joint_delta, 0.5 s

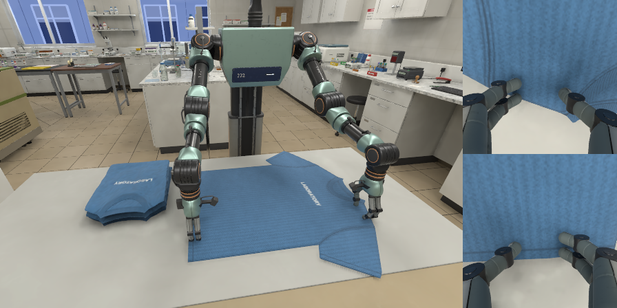R joints 46 8 33 6 -79 -7, 625 -318 819, 0 1 -100, 100 0 0, 50, tips 0 -34 145, 12 33 147, -12 33 147. L joints 44 6 37 4 -81 -5, 623 300 820, 0 0 -100, -100 0 0, 50, tips 0 34 146, 12 -33 147, -12 -33 147. Torso joints 792. Base. Camera 1187 -268 1412, -87 12 -48, 14 99 -1

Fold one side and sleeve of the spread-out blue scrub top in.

R505499486499509500501t500499500i500500500m500500500 L504499485500510499501t500500500i500500500m500500500 B500500500
